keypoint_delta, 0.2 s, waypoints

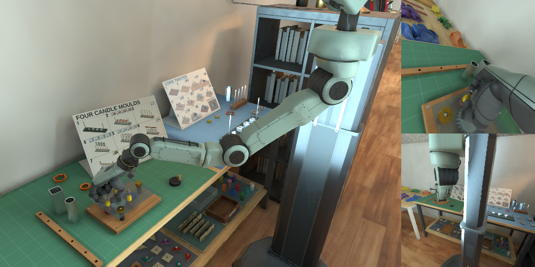R -323 754 839, -2 100 -9, -100 -2 -1, 6, tips 21 37 129, 24 71 132, 8 54 76, -13 51 68. Base. Camera 821, 1 47 88, 100 -3 0

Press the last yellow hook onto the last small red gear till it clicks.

R503467503506501500495500501t500495499i499505499m500500501r500499501 B500500500
